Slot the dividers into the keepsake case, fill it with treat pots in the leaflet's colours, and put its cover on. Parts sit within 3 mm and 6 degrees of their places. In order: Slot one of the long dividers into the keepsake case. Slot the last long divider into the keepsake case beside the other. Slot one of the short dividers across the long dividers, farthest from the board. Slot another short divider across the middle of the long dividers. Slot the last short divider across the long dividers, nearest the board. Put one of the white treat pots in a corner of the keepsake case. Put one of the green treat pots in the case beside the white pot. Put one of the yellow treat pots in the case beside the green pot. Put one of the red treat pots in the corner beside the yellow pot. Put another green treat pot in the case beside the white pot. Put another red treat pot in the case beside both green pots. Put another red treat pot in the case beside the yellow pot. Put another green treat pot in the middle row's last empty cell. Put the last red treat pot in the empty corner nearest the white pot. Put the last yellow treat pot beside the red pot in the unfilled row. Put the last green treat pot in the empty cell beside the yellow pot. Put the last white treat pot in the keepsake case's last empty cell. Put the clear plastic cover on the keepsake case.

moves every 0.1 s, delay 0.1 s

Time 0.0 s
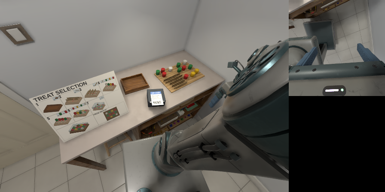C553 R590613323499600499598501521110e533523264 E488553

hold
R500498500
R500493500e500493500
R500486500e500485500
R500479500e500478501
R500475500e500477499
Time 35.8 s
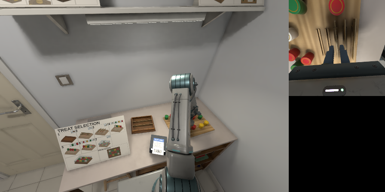C540 R583705390500600500529500404015e543575357 E486540

R501520500
R500518500
R499513500
R500507500
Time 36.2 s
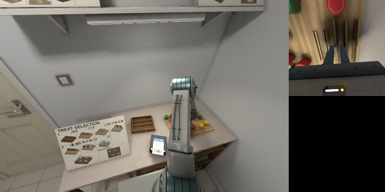C540 R583712390500600500529500404015e545580359 E486540

hold
R500500500
hold
hold
R500500500500500500485
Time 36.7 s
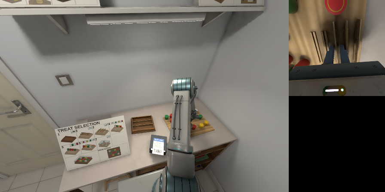C540 R583713390500600500529500404015e546581360 E486540

hold
hold
hold
R500496500
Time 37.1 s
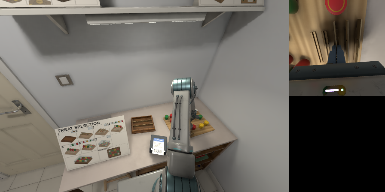C540 R583713390500600500529500404002e546581360 E486540

R500489500
R499479501
R499471500
R491470502500498500500
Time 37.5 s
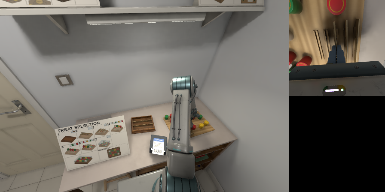C540 R582708390500600500529500404002e545578358 E486540

R478476503500495500500
R462485505500489500500
R451492507500481500500
R445497508500476499500
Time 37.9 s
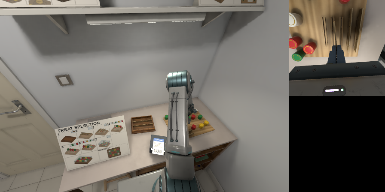C540 R569699392500600501543501410001e535568354 E486540

R443500509501474499500
R442500509501474499500
R442500508501474500500
R442500509501474500500
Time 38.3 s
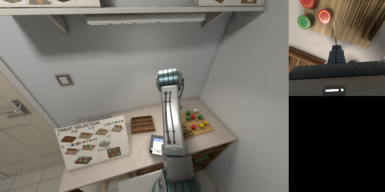C540 R549699395501600502569501428001e526566353 E486540

R443500509501475500500
R442500509501475499500
R442500509501474499500
R442500509501474500500
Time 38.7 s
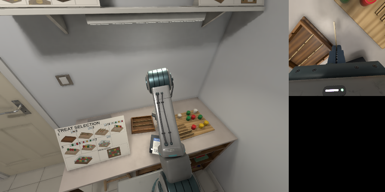C540 R523699399501600504592501461001e512566351 E486540

R443500508501474500500
R443500508501475499500
R443500508501475499500
R446502508501477500500
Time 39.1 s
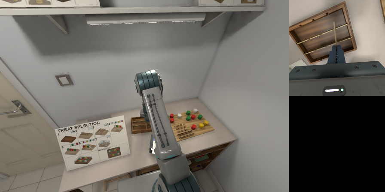C540 R503699402500600505600500491001e504567349 E486540

R454504507501482500500
R466506505501488500500
R479508503
R490508501
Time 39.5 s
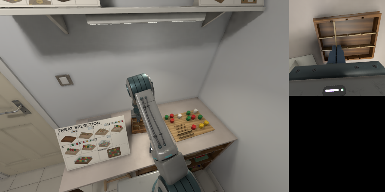C540 R486700404499600506599500514001e495571349 E486540

hold
hold
hold
hold
R501503501
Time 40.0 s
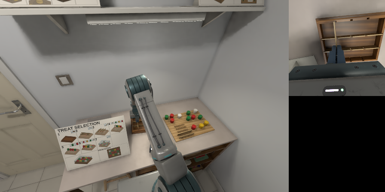C540 R485702404499600506599500514001e494573349 E486540

R501506501
R501508501
R500507500
R500506499
